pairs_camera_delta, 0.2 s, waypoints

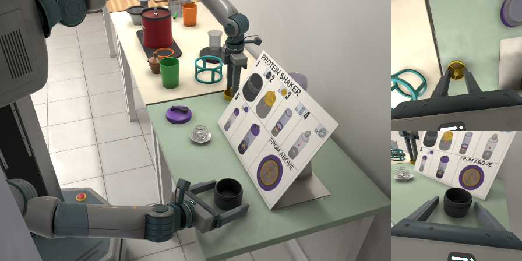R 90 184 1062, 68 -12 73, 69 44 -57, 112. L 142 -160 1472, 1 78 62, 32 59 -75, 40. Base. Camera 820, -1 -79 -62

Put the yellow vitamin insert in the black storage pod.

R: position x=+0 y=+0 z=+0 grip=-40 | L: position x=+1 y=+0 z=+1 grip=-33 | base forward=+0 left=+0 turn_left=+0.0
